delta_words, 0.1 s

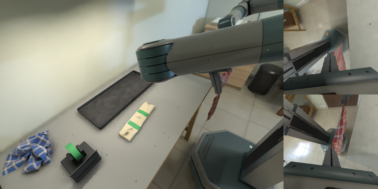R 505 464 701, 16 84 -51, -79 42 44, 2. L 361 463 515, 38 90 -22, -69 43 57, 2. Base. Camera 1378, -3 67 74, 100 5 0

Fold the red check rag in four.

R left 3 down 41 away 3 cw 2 tipright 1 close 2 L left 4 down 41 away 3 tipaway 0 close 2 B500500500
